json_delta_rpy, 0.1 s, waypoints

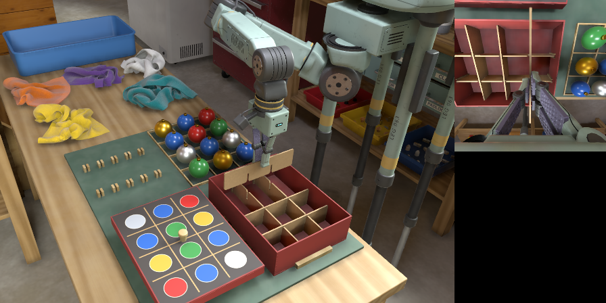R 560 112 142, 0 -1 -100, 1 -100 1, 2. Base. Camera 1076 776 751, -43 -69 -58, -86 52 2

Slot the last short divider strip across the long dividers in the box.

{"arm": {"position": {"x": -0.8, "y": 3.0, "z": -1.8}, "rotation": {"roll": 0.3, "pitch": 0.1, "yaw": -0.1}, "grip": 0.00}, "base": {"forward": 0.1, "left": 0.2, "turn_left": 0.1}}
